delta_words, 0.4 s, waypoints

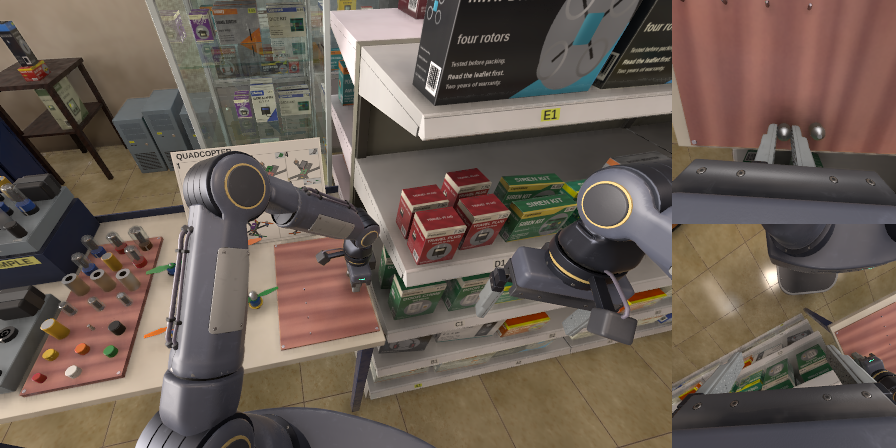R 275 397 199, 0 100 0, -97 0 23, 110. L 51 685 439, 0 100 0, -16 0 99, 18. Base. Camera 701, 0 72 70, 100 0 0

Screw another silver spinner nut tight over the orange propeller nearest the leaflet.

R right 0 tipaway 0 L left 5 up 21 away 2 ccw 1 close 18
